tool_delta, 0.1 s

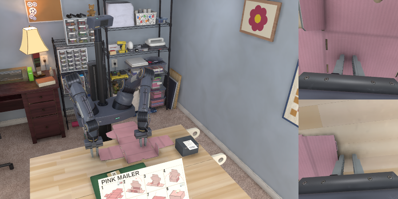R -346 1102 1348, 0 100 0, -93 0 -36, 20. L -34 1105 1464, 0 100 0, -93 0 -36, 20. Base. Camera 1120, 0 46 89, 100 -1 0

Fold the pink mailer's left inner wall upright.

R500498506500500500500 L500500507500500500501 B500500500
